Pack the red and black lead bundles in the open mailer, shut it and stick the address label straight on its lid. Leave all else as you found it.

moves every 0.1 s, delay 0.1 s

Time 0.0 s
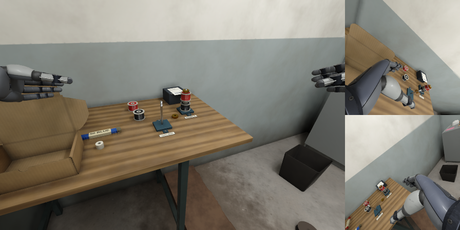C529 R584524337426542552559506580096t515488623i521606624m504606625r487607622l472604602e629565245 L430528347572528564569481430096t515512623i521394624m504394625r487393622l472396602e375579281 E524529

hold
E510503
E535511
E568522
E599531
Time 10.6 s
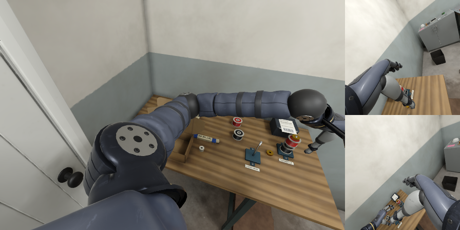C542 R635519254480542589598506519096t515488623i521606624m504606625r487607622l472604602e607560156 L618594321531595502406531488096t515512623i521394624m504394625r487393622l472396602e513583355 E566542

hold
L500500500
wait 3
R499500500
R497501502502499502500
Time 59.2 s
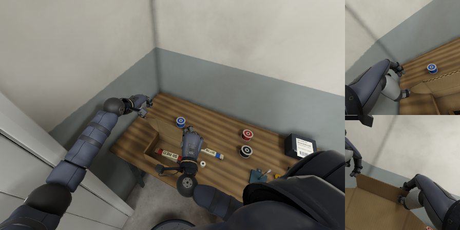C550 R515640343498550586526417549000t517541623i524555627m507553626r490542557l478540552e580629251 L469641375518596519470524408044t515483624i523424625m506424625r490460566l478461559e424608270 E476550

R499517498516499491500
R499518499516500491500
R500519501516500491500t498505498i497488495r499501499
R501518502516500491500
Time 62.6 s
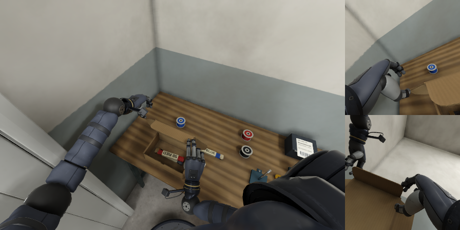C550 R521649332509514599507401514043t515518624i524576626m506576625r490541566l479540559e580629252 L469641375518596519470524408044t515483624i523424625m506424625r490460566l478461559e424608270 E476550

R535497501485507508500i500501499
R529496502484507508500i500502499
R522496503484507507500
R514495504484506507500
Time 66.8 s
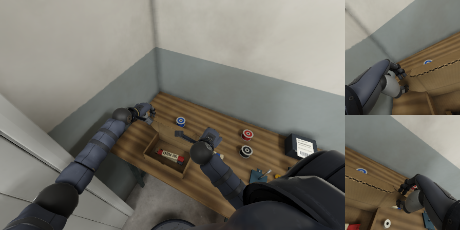C550 R538655342504597526559477578020t515529624i523565626m506565625r490541566l479539560e574631250 L472655376518597519470524408021t515471624i524435626m506435625r490459566l479461559e428609270 E476550

Rt500505500i500493499m500495500 Lt500495500i500506500m500505500
Rt500504500i500493499m500495500 Lt500496500i500506500m500505500
Rt500504500i500494500m500495500 Lt500496500i500506500m500505500
Rt500505500m500495500 Lt500496500i500506500m500505500
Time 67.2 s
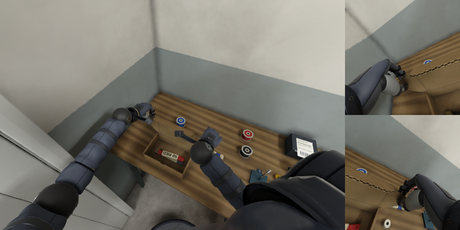C550 R538655342504597526559477578009t515534624i524557625m506559625r490541566l479539560e574631250 L472655376518597519470524408009t515465624i524442626m506441625r490459566l479461559e428609270 E476550

Rt500505500i500495500m500495500 Lt500496500i500505500m500505500
Rt500501499i500498499m500499499 Lt500496500m500501500
Rt500507497i499496498m500497498r500500499l500500499 Lt500496499i499503499m500502499
Rt501514494i498495497m499494496r500500497l500500497 L500500500t501490496i498506497m499505497r500500498l500500498
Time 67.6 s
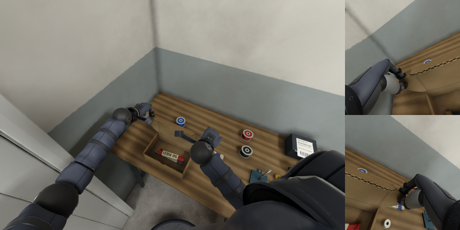C550 R538655342504597526559477578001t515537625i524552626m506554626r490541566l479539560e574631250 L472655376518596519470524408001t515462625i524447626m507445626r490459566l479461559e428609270 E476550

Rt502517493i498494497m499493496 Lt502484494i498509496m499508496r500500497
Rt502516494r500500497 Lt502484493m499508496l501500497
R503499499t502514495i499493498r500500497l501500498 L502499498t502484494i498509497m499508496r500500497
R508499497500499500500l501501498 L506499495500499500500r500500497l501499498
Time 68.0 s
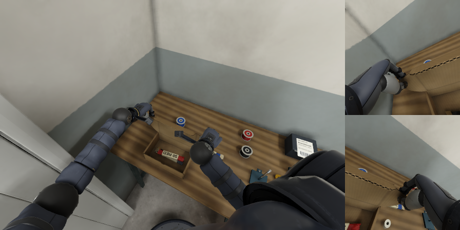C550 R538655342504597526559477578000t515539623i523552625m506554625r490540563l479540557e574631250 L472655376518597519470524408000t515461624i524449625m506446625r490460563l479461557e428609270 E476550

R512500496500498500500m500493497r500500497l501501498 L509500492500498500500i497509496l500500498
R513500496500498500500l500500498 L511500491500497500500m500508496r500500497l500500498
R513499496500498500500i498494497r500501497l500500498e516493496 L511499491500497500500
R513499497500498500500e517492496 L510499491500498500500r500499497l500499498
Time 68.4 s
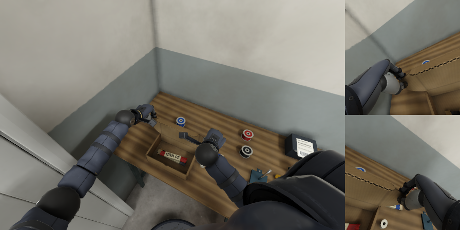C550 R542655341504597526557477579000t515539624i524551625m506554625r490540560l479540554e578629248 L476655373518597519472523407000t515461624i525449625m506446625r490460560l479460554e429612268 E476550

R510500498r500501498l500501498 L508500493
L504500497500499499500
Rr500501498 Lr499499498l500499498
L499499500500500500500
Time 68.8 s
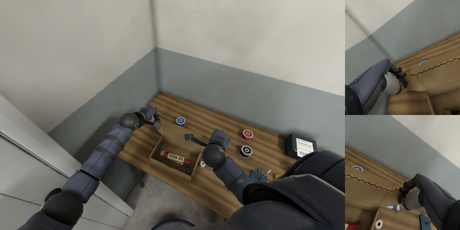C550 R546655340503597526555477580000t515539624i523551625m506554625r490541557l479541552e583627246 L479655370518597519475523406000t515461624i525449625m506447625r491459558l479459553e431614266 E476550

hold
hold
R500501498501503503500 L499500499498497496500e496499500
R499502496502506506500 L499502497496493493500e494499500
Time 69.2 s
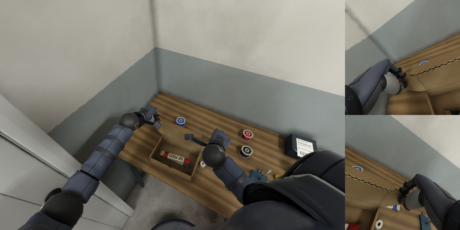C550 R546655340503597526556477580000t515539624i523551625m506554625r490542556l478541551e583627246 L479655370518596519475523406000t515461624i525449625m506446625r490458556l478459551e431614266 E476550

R498502494503507508500 L498502494495492492500
R496502493503508508500 L498502492495493493500
R495503492503508509500 L499503491495493492500
R493503493503508510500 L501503490494492492500
